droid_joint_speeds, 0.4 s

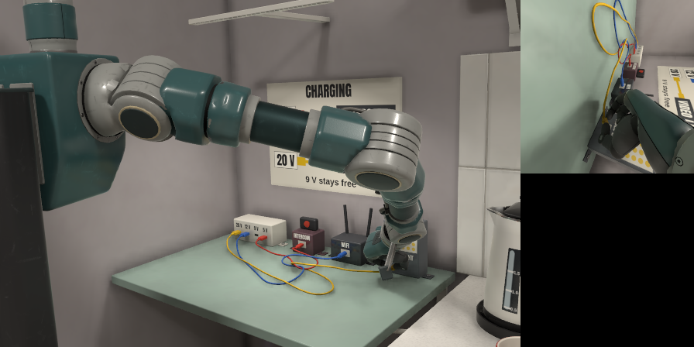R joints 38 74 -70 77 -25 15 33, 565 -457 31, 66 -32 -68, 38 92 -7, 2, tips 19 35 106, 19 57 108, 6 46 62, -10 43 55, -23 42 51. Torso joints 853. Base. Camera -595 -589 455, 92 36 -17, 35 -93 -5

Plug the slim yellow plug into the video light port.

[0.46, -0.02, -0.55, 0.03, -0.45, -0.17, 0.45, 1.00, 0.000, 0.000, 0.000, 0.000, 0.000, 0.000, 0.000, 0.000, 0.000, 0.000, 0.000, 0.000, 0.000, 0.000, 0.000, 0.000, 0.000, 0.000, 0.000]
